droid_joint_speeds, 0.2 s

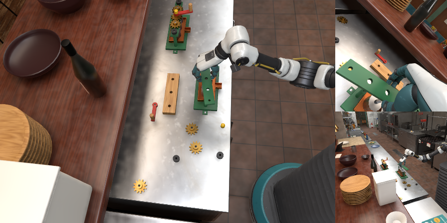R joints 34 38 92 37 -88 1, 551 -449 188, 0 0 -100, 100 -1 0, 34, tips 15 21 124, 24 70 126, 7 70 126, -10 43 56, -22 42 51. Torso joints 410. Base. Camera 641 140 1078, 8 -45 -89, -99 4 -11

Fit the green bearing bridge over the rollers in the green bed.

[-0.11, 0.31, -0.20, 0.00, 0.23, 0.28, 0.80, 0.000, 0.000, 0.000, 0.000, 0.000, 0.000, 0.000, 0.000, 0.000, 0.000, 0.000, 0.000, 0.000, 0.000, 0.000, 0.000, 0.000, 0.000, 0.00]
